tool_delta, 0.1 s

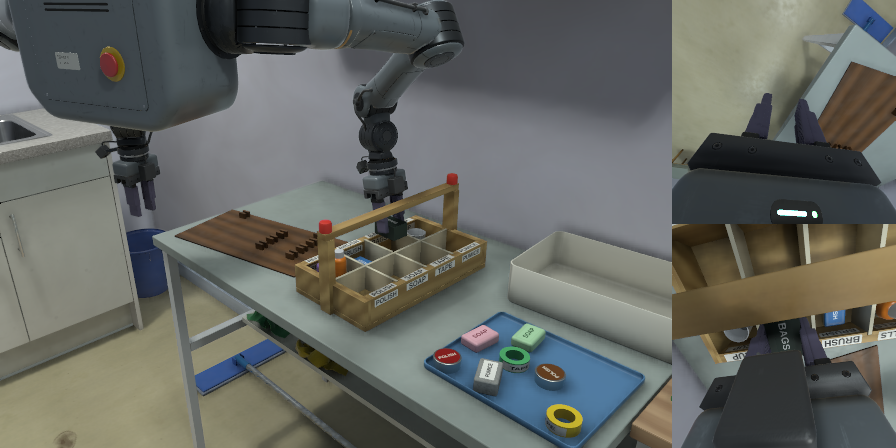R 112 559 1267, 13 98 -15, -75 0 -66, 43. L -474 520 1314, 0 100 0, 51 1 86, 34. Base. Camera 666, -1 40 92, 100 3 0

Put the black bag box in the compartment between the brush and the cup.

R500500500500500500498 L500500500 B500500500
